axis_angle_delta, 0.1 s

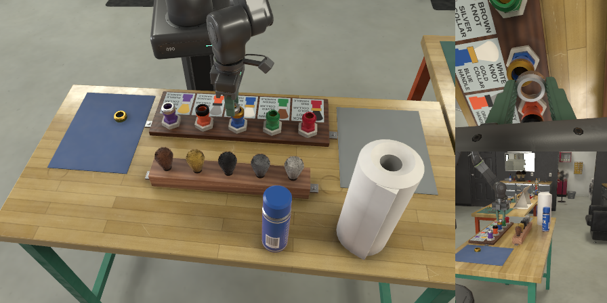R 492 103 876, 0 0 -100, 96 -28 0, 35. Camera 1212 88 1566, -64 -1 -77, 6 100 -6

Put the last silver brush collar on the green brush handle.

position: 0.5 5.0 -0.1; rotation: 0.01 -0.01 1.00 9.0; gripper: 2.9
